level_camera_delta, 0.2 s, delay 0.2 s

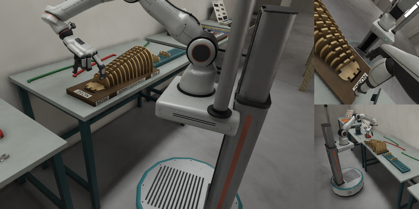R -328 448 1030, -1 100 2, 96 2 -28, 136, tips 22 -12 176, 33 145 178, 9 145 178, -14 57 93, -31 55 84. Base. Camera 1381, 3 51 86, 100 -6 0

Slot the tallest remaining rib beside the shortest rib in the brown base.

R517507536499529500499t500500500i500500500m500500500r500500500l500501500 B500500500
